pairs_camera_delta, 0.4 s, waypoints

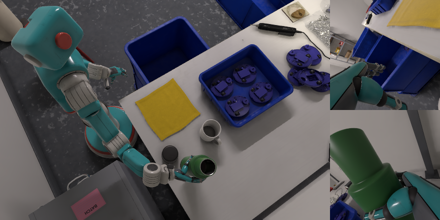R 115 193 779, 76 -56 33, 62 77 -11, 63, tips 9 -6 81, 13 73 80, 2 72 82, -9 72 80, -19 70 67. L -221 -149 1085, -1 31 95, -84 51 -17, 63, tips 10 8 81, 14 -69 82, 3 -70 83, -8 -70 80, -19 -69 68. Camera 1021, 0 -31 -95

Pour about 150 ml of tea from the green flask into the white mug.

R: position x=-5 y=-89 z=+9 rotation rx=+10.0 ry=-13.1 rz=-4.4 grip=-9 thumb thumb_x=+3 thumb_y=+46 thumb_z=-9 index index_x=+0 index_y=-26 index_z=+3 middle middle_x=+1 middle_y=-19 middle_z=+1 ring ring_x=+2 ring_y=-11 ring_z=+2 little little_x=+0 little_y=-3 little_z=+2 | L: position x=+0 y=+0 z=+0 rotation rx=+0.0 ry=+0.1 rz=+0.0
